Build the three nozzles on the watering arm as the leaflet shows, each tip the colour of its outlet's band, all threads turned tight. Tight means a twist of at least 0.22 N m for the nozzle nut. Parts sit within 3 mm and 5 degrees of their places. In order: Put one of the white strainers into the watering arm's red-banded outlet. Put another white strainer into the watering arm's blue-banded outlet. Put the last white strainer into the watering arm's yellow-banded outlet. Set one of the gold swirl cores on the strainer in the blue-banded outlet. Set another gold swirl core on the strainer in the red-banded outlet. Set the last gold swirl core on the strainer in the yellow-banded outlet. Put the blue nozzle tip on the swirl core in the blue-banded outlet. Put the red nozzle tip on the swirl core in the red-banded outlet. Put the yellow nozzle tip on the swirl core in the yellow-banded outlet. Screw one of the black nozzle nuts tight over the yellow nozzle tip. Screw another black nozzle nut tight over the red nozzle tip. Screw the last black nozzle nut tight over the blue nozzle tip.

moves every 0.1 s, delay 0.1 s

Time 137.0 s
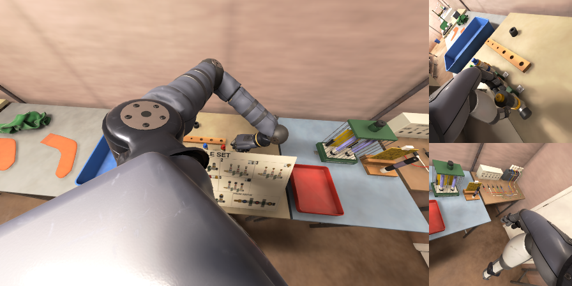C558 R638543221500600500583500556096t515488623i521606624m504606625r487607622l472604602e581502135 L533647340500600500593500464031t515476625i524431626m506431626r490457556l478458551e496564361 E557558

L500500500500494500500t500503500i500497500m500497500
L500500500500475500500
L500500500500457500500i500499500
L500500500500449500500r500502503l501502503e487504502
L499500500500448500500l501503504
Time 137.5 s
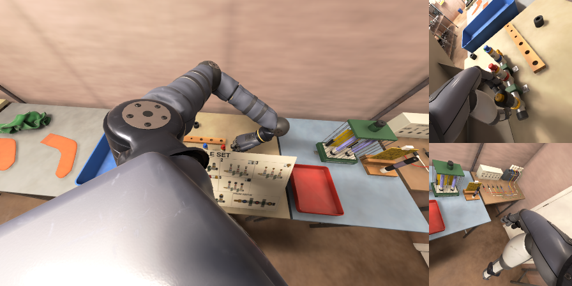C558 R638543221500600500583500556096t515488623i521606624m504606625r487607622l472604602e581502136 L533648340500600500600500507037t515479625i523428626m506428626r490457556l478458551e494566361 E557558

L500500500500448499500r500502506l500501503
L499500500500448499500r500500504l500501502
L499499500500448500500i500499500r500500503l500500502e468498505
L499500500500448500500r500500502
L500500500500448499500r500500502l500500502
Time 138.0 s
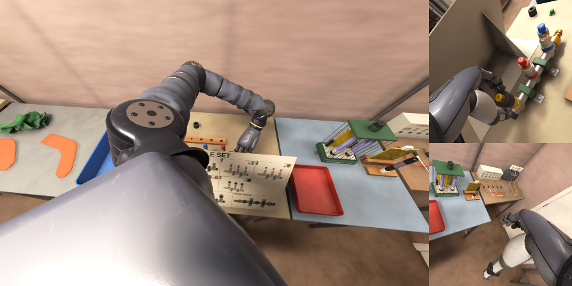C558 R638544221500600500583500556096t515488623i521606624m504606625r487607622l472604602e581502135 L534648340499600500550500587037t515480625i523427626m506428626r490459562l478460556e481567363 E557558

L500500500500448499500r500500502e457492502
L499500500500448499500r500500502l500500502
L499500500500448499500
L499499499500448499500r500501501
L499500499500451499500l501500501
